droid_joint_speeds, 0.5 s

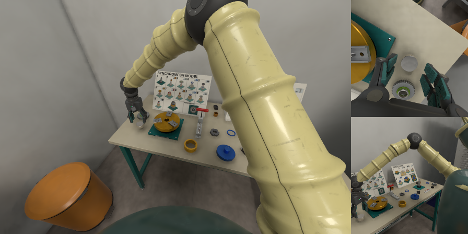R joints 133 -15 41 85 -26 -53 56, 691 257 81, 1 0 -100, 0 100 0, 68. Torso joints 548. Base. Camera 135 3 567, 77 3 -64, 3 -100 0

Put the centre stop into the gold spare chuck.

[-0.05, -0.03, -0.05, 0.01, -0.01, 0.08, 0.01, 0.39, 0.000, 0.000, 0.000, 0.000]
